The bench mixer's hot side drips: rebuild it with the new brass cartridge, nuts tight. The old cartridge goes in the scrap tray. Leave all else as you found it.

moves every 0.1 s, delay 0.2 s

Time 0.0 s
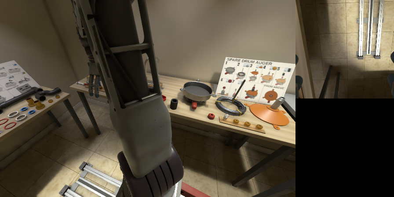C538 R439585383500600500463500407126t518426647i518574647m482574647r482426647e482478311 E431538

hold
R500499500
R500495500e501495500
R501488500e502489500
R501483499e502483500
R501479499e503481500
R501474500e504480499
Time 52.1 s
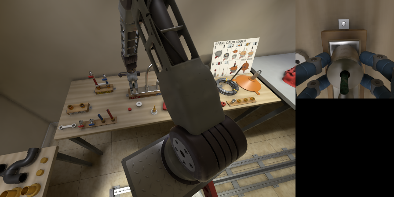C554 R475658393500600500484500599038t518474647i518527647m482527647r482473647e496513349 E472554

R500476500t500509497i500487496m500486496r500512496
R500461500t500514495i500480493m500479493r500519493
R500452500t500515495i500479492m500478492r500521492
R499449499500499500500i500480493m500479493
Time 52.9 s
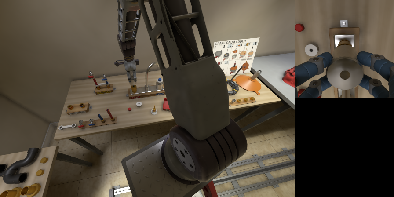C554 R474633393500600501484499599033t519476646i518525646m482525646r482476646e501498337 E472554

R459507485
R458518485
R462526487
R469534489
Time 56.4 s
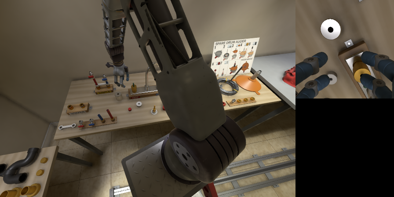C554 R461639388500600500538500593046t519469646i518531647m482531647r482469647e492502337 E472554

R523508509501559500500
R514519506500558499500
R507528502500558499500
R502535501500559500500
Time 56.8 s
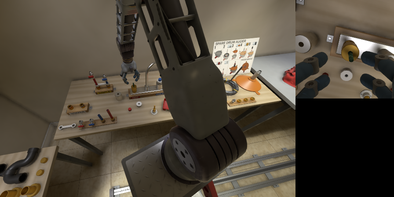C554 R473639393499600500595500532046t519469646i518531647m482531647r482469647e499501340 E472554

R500537500500557500500
R500531500500547500500
R500522500501534500500
R500512500501518500500
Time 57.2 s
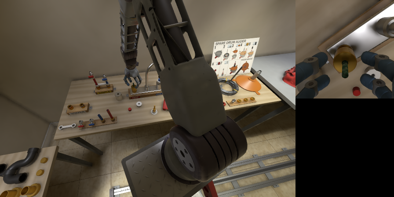C554 R475653393500600499587500451046t519469646i518531647m482531647r482469647e497510347 E472554

hold
R500500500500501500500
hold
Rt499502500i500498500m500498500r500502500
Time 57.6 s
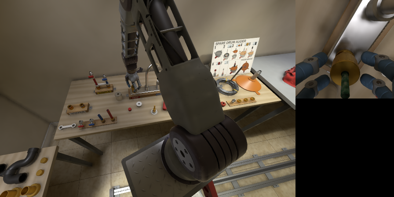C554 R475659393500600500567500426046t519469646i518531647m482531647r482469647e496514349 E472554

R500500500500499500500t499505500i500495500m500495500r500505500
Rt500508500i500491500m500491500r500509500
R500500500500499500500t500510500i500489500m500489500r500511500
R500500500500498500500t500511500i500488500m500488500r500512500
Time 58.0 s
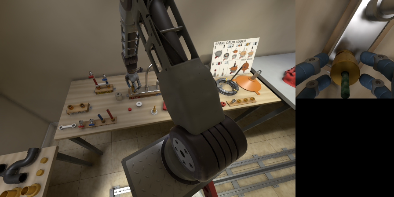C554 R475659393500600500567500426041t518472647i518528647m482528647r482472647e496514349 E472554

Rt500511500i500488500m500489500r500512500
R500500500500499500500t500506497i500490496m500490496r500510496
R500500500500499500500t500516492i500474487m500474487r500525487
Rt500524486i500463477m500463477r500536477
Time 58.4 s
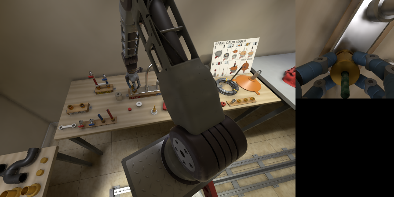C554 R475659393500600500569500428020t519482647i518518648m482519648r482482648e496514349 E472554

R499499500500499500500t500519491i500471484m500471484r500530484
R499498501500498500500i500472485m500472486
Rt499517492
R500498501500497500500t499520490i500468482m500468483r500533482
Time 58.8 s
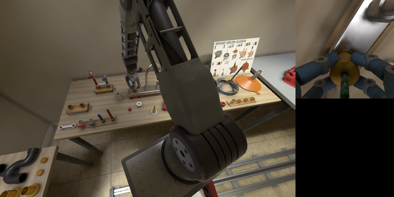C554 R475659393500600500570500429016t519484645i518516646m482516645r482483645e496515350 E472554

R500498501500487500500t499523488i500464478m500464479r500536478
R499498500500475500500t499525486i500461475m500461476r500540475
R499498500500460500500
R499498500500448500500
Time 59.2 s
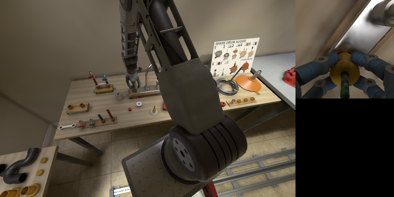C554 R475659393500600500579500438015t519485645i518516645m482516645r482483645e496515350 E472554

R500498500500442500500
R500498500500441501500
R500498500500441501500
R500498500500441500500
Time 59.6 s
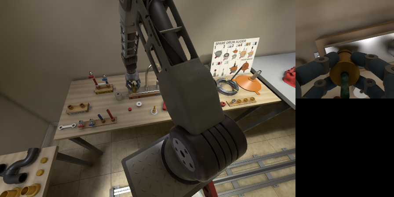C554 R475659393500600500598500519015t520485644i518516645m482516645r482484645e495515350 E472554

R499498500500441500500
R500498500500441501500
R500498500500441501500
R500498500500441500500
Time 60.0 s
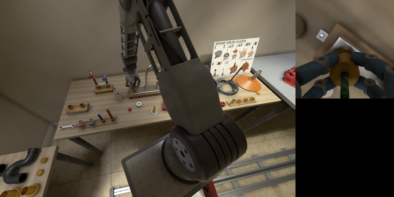C554 R475659393501600500559500581015t520485644i518516645m482516645r482483645e495515349 E472554

R500498500500441500500
R500498500499441500500
R500498500499441500500
R500498500500441500500
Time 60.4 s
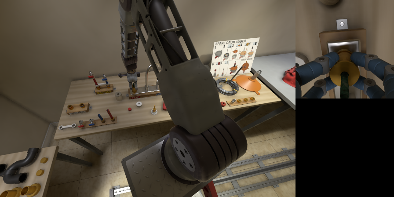C554 R475659393500600501478500598015t520485644i518516645m482516645r482483645e495514349 E472554

R500498500500441500500
R500498500499441500500
R500498501499441500500t498524488i501461475m501461476r501540475
R500498501499441500500i501461475m501461476r501540475
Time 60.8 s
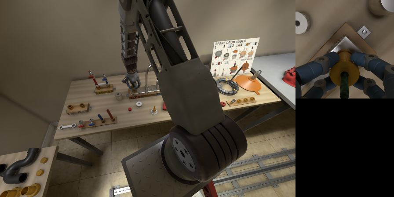C554 R475659393500600501412500547015t520485644i518516645m482516645r482483645e495514349 E472554

R500498500500441500500i501461475m501462476r501540475
R500498500500441500500t498524487i501461475m501462476r501540475
R500498501500441500500i501461475m501461476r501540475
R500498501500442500500i501461475m501461476r501540475
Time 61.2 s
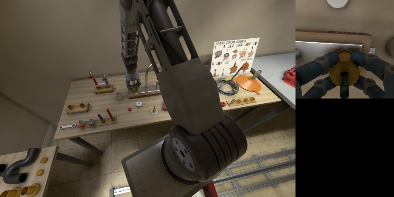C554 R475659393500600500407500464015t520485645i518516645m482516645r482483645e496514349 E472554

R500498501500450500500i502461475m502461475r501540474
R500498501500461500500i502461475m502461475r502540474
R500498501500478500500i502461475m502461475r502540474
Ri502461474m502461475r502540474
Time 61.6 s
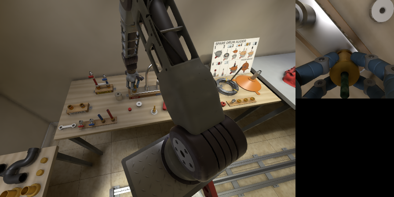C554 R475659393500600500457500409015t520485644i518516645m482516645r482484645e496514349 E472554

Ri502461474m502461475r502540474
Ri502461474m502461475r502540474
Rt499518491i501469483m501469483r501532483
Rt499506498i501488496m501489496r501512496
Rt500499500i500500501m500500501r500500501
R499498501500501499500i500501500m500501500r500499500
R499499500500502499500
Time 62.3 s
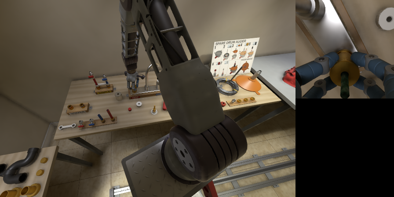C554 R475659393499600500469500405015t520485645i518516646m482517645r482483646e496514349 E472554

R500500500500502500500t500499500i500499499m500499499r500500499
R500500500500504500500t500498500i500501499m500501499r500498499
R500500500500513500500t499493500i500505499m500505499r500493499
R500500500500525500500t499491501i500507500m500507500r500492501
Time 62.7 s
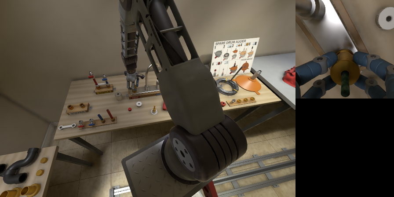C554 R475659393500600500468500405021t520483645i518519646m482519646r482481646e496514349 E472554

R500500500500541500500t499492501i500507500r500494501
R500500499500553500500t499497501i500504501m500503501
R500500499500558500500i500501501
R500500500500559500500
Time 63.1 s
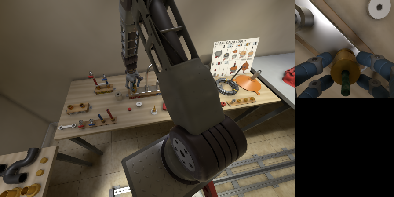C554 R475659393500600500437500422035t519474646i518525646m482525646r482475646e496514349 E472554

R500500500500559500500i500499500
R500500500500559500500
R500500500500559500500
R500500500500559500500
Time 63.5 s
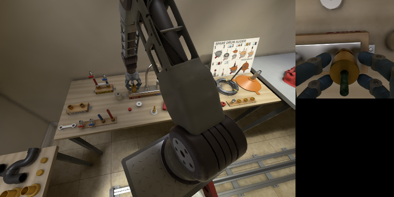C554 R475659393500600500400500496037t518474646i518527647m482526646r482474646e496514349 E472554

R500500500500559500500
R500500500500559500500
R500500500500559500500
R500500500500560500500
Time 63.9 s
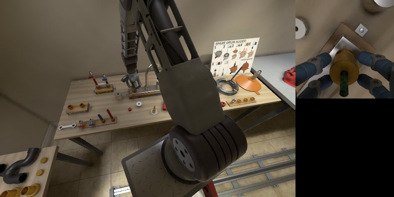C554 R475659393500600500431500573036t518474646i518526647m482526646r482474646e496514349 E472554

R500500500500560500500
R500500500500559500500
R500500500500559500500
R500500500500559500500
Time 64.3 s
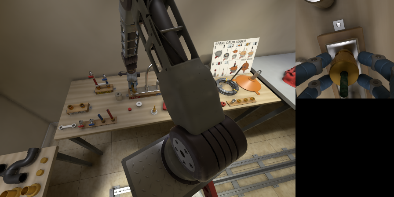C554 R475659393500600500522500598036t518474646i518526647m482526646r482474646e496514349 E472554

R500500500500559499500
R500500500500559499500
R500500500500559500500
R500500500501559500500
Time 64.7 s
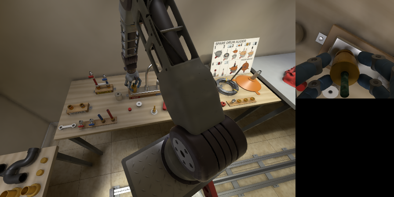C554 R475659393500600500582500557036t518474646i518526647m482526646r482474646e496514349 E472554

R500500500500559500500
R500500499500558500500
R501500500500550500500
R500500500500539500500
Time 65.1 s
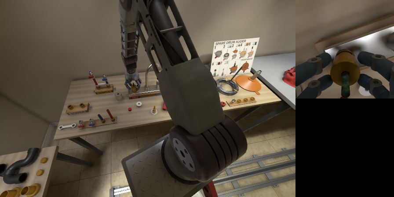C554 R475659393500600500593500464036t518474646i518526647m482526646r482474646e496514349 E472554

R500500500500522500500
R500500500
R500500500500501500500
hold
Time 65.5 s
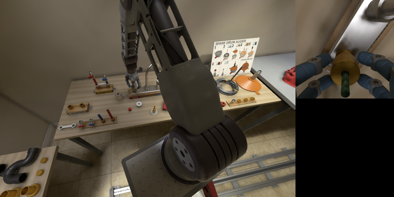C554 R475659393500600500568500426036t518474646i518526647m482526646r482474646e496514349 E472554

Rt500501500i500498500m500499500r500501500
Rt500504500i500495500m500495500r500505500
R500500500500499500500t500508500i500491500m500492500r500508500
R500500500500498500500t500510500i500489500m500489500r500511500
Rt500506500i500495500m500495500r500505500
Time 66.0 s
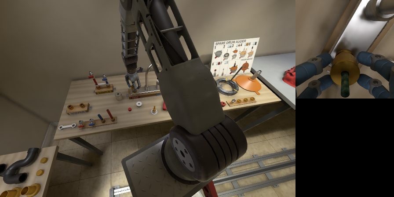C554 R475659393500600500567500426031t518476646i518524647m482524646r482476646e496514349 E472554

R500500500500499500500t500504498i500492497m500492497r500507497
R500500500500499499500t500510495i500483492m500483492r500516493
Rt500516492i500474487m500475487r500524488
R499499500500497500500i500477489m500477489r500524489
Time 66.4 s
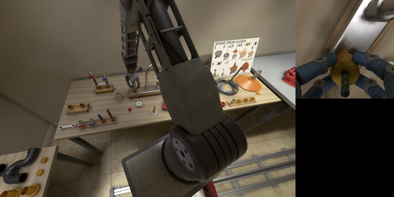C554 R475659393500600500568500427021t518482647i518519647m482519647r482481647e496514349 E472554

R499499501500487501500t500514494m500478490
R500499501500475500500
R500498500500459500500
R499498500500447500500
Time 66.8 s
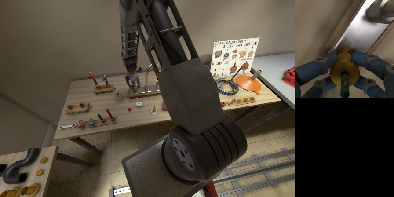C554 R475659393500600500574500433017t519484645i518517646m482517645r482483645e496514349 E472554

R499499500500442500500
R500499500500441500500
R500498500500441501500
R500498500500441501500
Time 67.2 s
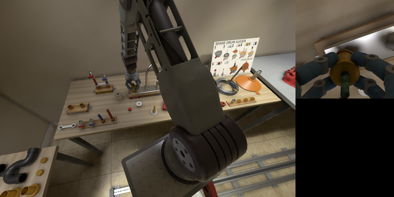C554 R475659393501600500600499507017t519484645i518517645m482517645r482483645e495514349 E472554

R500499500500441500500
R499499500500441500500
R499498500500440500500
R500498500500440500500
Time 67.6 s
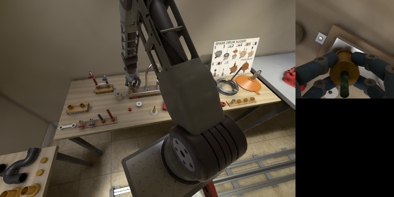C554 R475659393500600500569500573017t519484645i518517645m482517645r482483645e496514349 E472554

R500499500500441500500
R500499500499441500500
R500499500499441500500
R500499500500441500500
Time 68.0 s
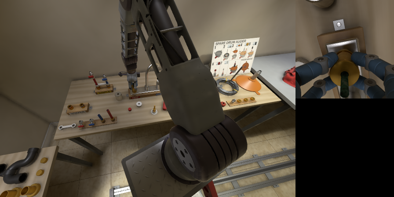C554 R475659393500600500479500598017t519484645i518517645m482517645r482483645e496514349 E472554

R500499500500441500500
R500499500500440500500
R500499500500440500500
R500499500500441500500
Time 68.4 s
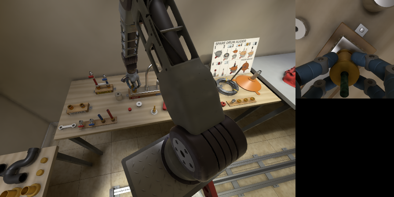C554 R475659393500600500418500557017t519484645i518517645m482517645r482483645e496514349 E472554

R500499501500441500500
R500499501500441500500
R500499501500441500500
R500499501500442500500t499513495i501477490m501479491r501523490
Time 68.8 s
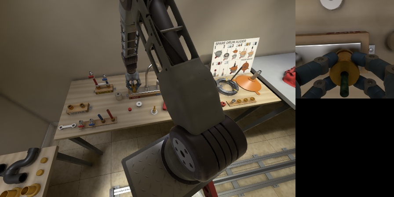C554 R475659393500600500403500475017t519484645i518517645m482517645r482483645e496514349 E472554

R500499501500450500500i501477490m501479491r501523490
R500499501500461500500i501477490m501478491r501523490
R500499501500478500500i501477490m501478491r501523490
R500499501500492500500i501477490m501478491r501523490
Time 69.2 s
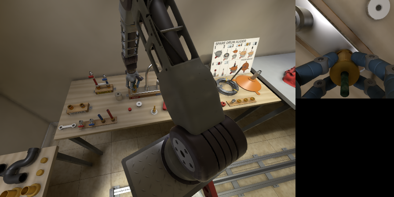C554 R475659393500600500451500413017t519484645i518517645m482517645r482483645e496514349 E472554

Ri501477490m501478491r501523490
Ri502477489m502478490r502523490
Rt499509496i501482492m501483493r501517493
Rt500503499i500494498m500494498r500506498
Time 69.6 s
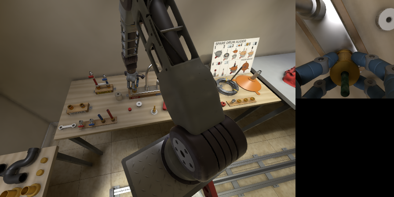C554 R475659393500600500470500405017t519484645i518517646m482517645r482483645e496514349 E472554

R499499500500502500500t500499500i500500501m500500501r500499500
Ri500501500m500501500
hold
R500500500500501500500t500500499i500500499m500500499r500500499
R500500500500504500500t500498500i500502500m500502500r500498500
R500500500500513500500t499494500i500506500m500506500r500494500
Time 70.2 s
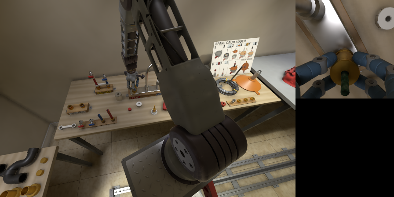C554 R475658393500600500468500405021t519482645i518519646m482519646r482481646e496514349 E472554

R500500500500525500500t499492501i500507500m500507500r500492501
R500500500500540500500t499493501i500506500m500505500r500494501
R500500500500552500500t500497501i500503500r500498501
R500500500500558499500
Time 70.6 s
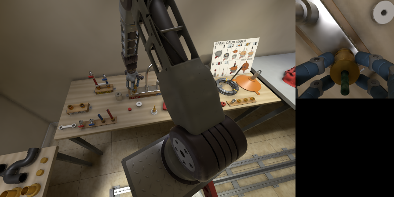C554 R475658393500600500451499413031t519477646i518524646m482524646r482476646e496514349 E472554

R500500500500559499500
R500500500500559500500i500499500
R500500500501560500500
R500500500500560500500
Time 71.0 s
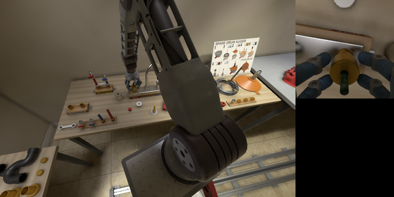C554 R475658393500600500403500474037t519474646i518527646m482526646r482474647e496514349 E472554

R500500500500559500500
R501500500500559500500
R500500500500559500500
R500500500500559500500
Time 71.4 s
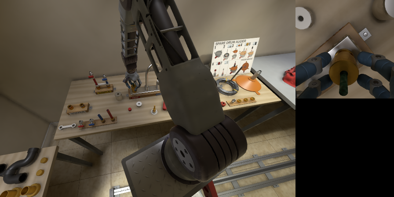C554 R475658393500600500424500565036t519474646i518526646m482526646r482474647e496514349 E472554

R500500500500559500500
R500500500500559500500
R500500500500560500500
R500500500500560500500
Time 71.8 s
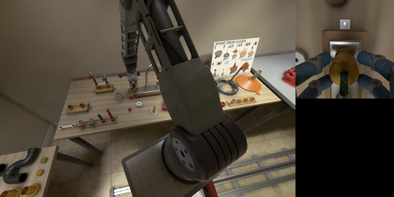C554 R475658393500600500489500599036t519474646i518526646m482526646r482474647e496514349 E472554

R500500500500559500500
R500500500500559499500
R500500500500559499500
R500500500501559500500
